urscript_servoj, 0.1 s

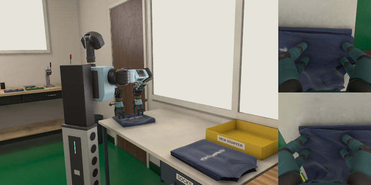R joints 91 15 -123 67 -75 61 -3, 545 -105 27, 0 -1 -100, -63 -77 0, 75, tips 19 -45 131, 19 45 131, -19 45 131, -19 -45 131. L joints 88 14 -115 95 -95 65 134, 406 10 27, 0 0 -100, 63 78 0, 75, tips 19 46 131, 19 -45 131, -19 -45 131, -19 45 132. Torso joints 715. Base. Camera -1159 -977 532, 88 44 -16, 45 -89 -3
servoj([1.5898, 0.2553, -2.1535, 1.1618, -1.3036, 1.0571, -0.0525]) # right
rq_move(85) # right
set_thumb([0.019, -0.045, 0.131]) # right
set_index([0.019, 0.045, 0.131]) # right
set_middle([-0.019, 0.045, 0.131]) # right
set_ring([-0.019, -0.045, 0.131]) # right
servoj([1.5359, 0.2447, -2.0133, 1.6639, -1.6528, 1.1277, 2.3367]) # left
rq_move(84) # left
set_thumb([0.019, 0.046, 0.131]) # left
set_index([0.019, -0.045, 0.131]) # left
set_middle([-0.019, -0.045, 0.131]) # left
set_ring([-0.019, 0.045, 0.132]) # left
set_torso([0.715])
set_base([0.000, 0.000, 0.0000])

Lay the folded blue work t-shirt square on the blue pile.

servoj([1.5787, 0.2507, -2.1553, 1.1508, -1.3066, 1.0501, -0.0563]) # right
rq_move(84) # right
set_thumb([0.019, -0.046, 0.131]) # right
set_middle([-0.019, 0.046, 0.131]) # right
set_ring([-0.019, -0.046, 0.131]) # right
servoj([1.5269, 0.2428, -2.0182, 1.6554, -1.6572, 1.1217, 2.3325]) # left
rq_move(83) # left
set_thumb([0.019, 0.045, 0.132]) # left
set_ring([-0.019, 0.046, 0.132]) # left
